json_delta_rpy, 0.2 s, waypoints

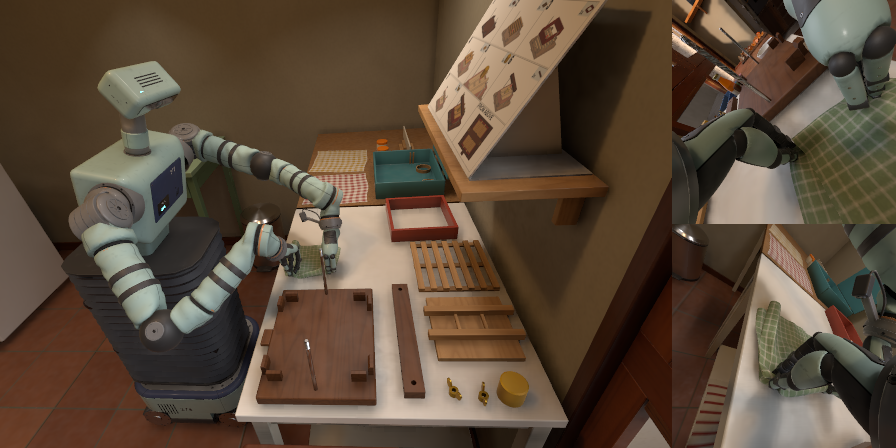R 503 -140 798, 0 0 -100, 50 86 0, 0, tips 12 31 106, 16 41 105, 3 42 106. L 617 -139 798, 0 0 -100, -14 99 0, 0, tips 13 -34 105, 18 -45 106, 4 -37 103. Base. Camera 735 -903 1455, -10 83 -55, 99 7 -8

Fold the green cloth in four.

{"right": {"position": {"x": 0.2, "y": -0.4, "z": 0.5}, "rotation": {"roll": -0.1, "pitch": 0.0, "yaw": 0.0}, "thumb": {"thumb_x": 2.0, "thumb_y": 13.9, "thumb_z": -5.0}, "index": {"index_x": 1.0, "index_y": -5.0, "index_z": -2.0}, "middle": {"middle_x": 0.0, "middle_y": -1.1, "middle_z": -2.0}}, "left": {"position": {"x": -0.1, "y": -0.2, "z": -0.2}, "thumb": {"thumb_x": 1.0, "thumb_y": -16.3, "thumb_z": -6.3}, "index": {"index_x": -1.2, "index_y": 12.1, "index_z": -4.5}, "middle": {"middle_x": -0.5, "middle_y": 0.0, "middle_z": -0.1}}, "base": {"forward": -0.1, "left": 0.0, "turn_left": 0.0}}
